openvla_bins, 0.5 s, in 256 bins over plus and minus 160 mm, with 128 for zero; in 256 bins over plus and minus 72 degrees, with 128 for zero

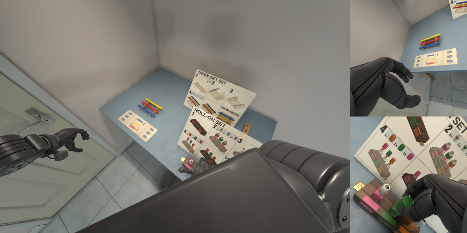R 129 268 620, -1 58 81, 56 -67 49, 16, tips 13 25 104, 20 54 105, 4 54 105, -9 36 47, -18 35 43. L -365 107 461, 0 58 82, 5 82 -58, 36, tips 13 -15 104, 20 -63 105, 6 -63 105, -8 -34 55, -18 -32 50. Base. Camera 759, 0 -58 -82

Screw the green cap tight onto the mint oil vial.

128 128 129 128 128 128 3 128 128 128 128 128 128 128 128 128 128 128 128 128 128 128 128 127 129 128 128 128 113 128 128 128 128 128 128 128 128 128 128 128 128 128 128 128 128 128 128
